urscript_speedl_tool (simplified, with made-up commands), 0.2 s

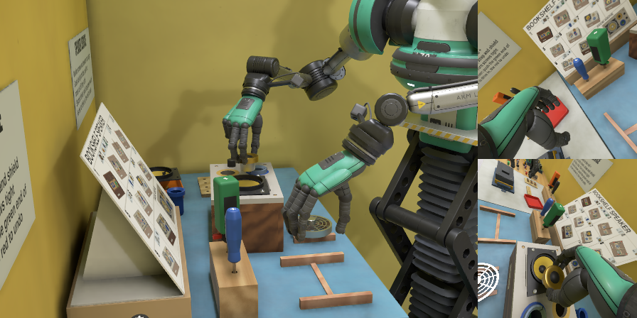R 14 396 1307, 0 100 -1, -51 -1 -86, 44, tips 15 17 124, 24 76 125, 6 76 125, -10 44 56, -22 42 51. L 124 389 869, 0 100 0, 99 0 10, 56, tips 15 -11 124, 21 -82 125, 4 -82 125, -13 -83 122, -28 -84 109. Base. Camera 593, 0 30 96, 100 2 0

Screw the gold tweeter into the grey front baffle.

right: speedl(in_tool([-0.195, -0.072, 0.021, -0.02, -0.01, 0.43]), a=5)
right: rq_move(176)
right: set_thumb([0.000, 0.000, 0.000])
right: set_index([0.000, 0.000, 0.000])
right: set_middle([0.000, 0.000, 0.000])
right: set_ring([0.000, 0.000, 0.000])
right: set_little([0.000, 0.000, 0.000])
left: speedl(in_tool([0.000, 0.000, 0.000, 0.00, 0.00, 0.00]), a=5)
left: rq_move(107)
left: set_thumb([0.000, 0.000, 0.000])
left: set_index([0.000, 0.000, 0.000])
left: set_middle([0.000, 0.000, 0.000])
left: set_ring([0.000, 0.000, 0.000])
left: set_little([0.000, 0.000, 0.000])
set_base([0.000, 0.000, 0.00])
